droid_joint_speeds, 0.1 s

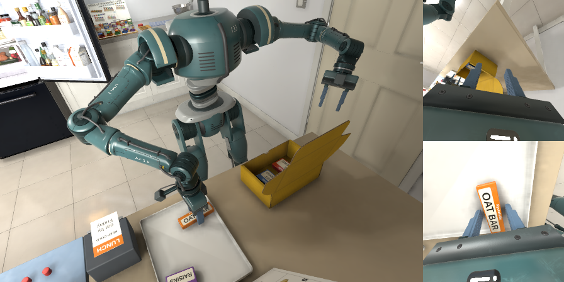R joints 56 62 -77 102 71 -76 -50, 424 -319 881, 1 1 -100, -100 -1 -1, 50. L joints 30 78 -32 115 100 -69 -31, 406 289 1029, 18 -49 -85, 87 48 -9, 51. Torso joints 475. Base. Camera 836 -453 1513, -69 36 -63, 52 85 -8

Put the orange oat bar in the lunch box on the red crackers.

[-0.01, 0.02, 0.00, -0.01, 0.01, 0.01, -0.03, 0.58, 0.01, -0.01, 0.00, 0.00, 0.00, -0.01, 0.00, 0.54, 0.000, 0.000, 0.000, 0.00]
